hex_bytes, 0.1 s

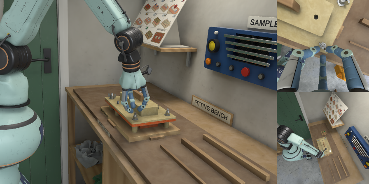R 6 340 934, 12 98 16, 31 11 -94, 20, tips 0 -18 147, 15 9 147, -16 9 147. Base. Camera 475, 2 29 96, 100 -6 0

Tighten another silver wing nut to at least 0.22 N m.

7F8800802800800800DCA800800800800800800800800800800800800
